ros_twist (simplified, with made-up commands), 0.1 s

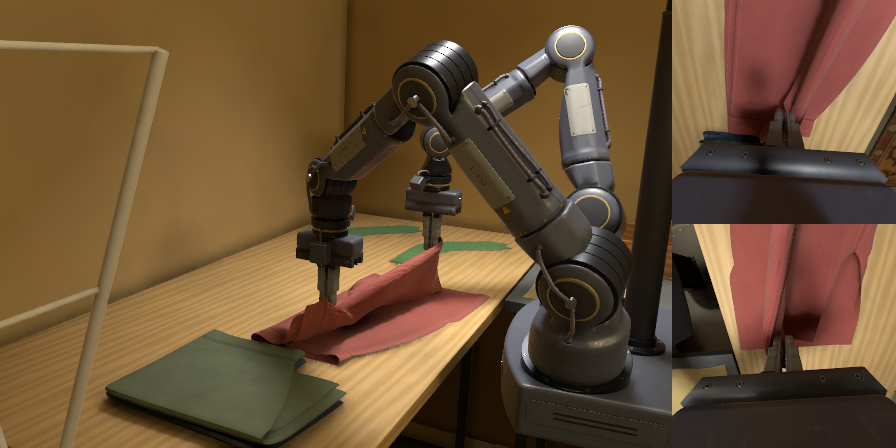R 382 -226 123, 0 1 -100, 100 -9 0, 5. L 488 94 85, 1 0 -100, -100 9 -1, 5. Base. Camera 50 1183 507, 35 -91 -23, -93 -37 3

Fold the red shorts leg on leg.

right_twist: {linear: {x: -0.066, y: 0.006, z: -0.091}, angular: {x: 0.00, y: 0.00, z: 0.00}}
right_gripper: {position: 0.000}
left_twist: {linear: {x: -0.043, y: 0.008, z: -0.053}, angular: {x: 0.00, y: 0.00, z: 0.00}}
left_gripper: {position: 0.000}
cmd_vel: {linear: {x: 0.000, y: 0.000}, angular: {z: 0.00}}
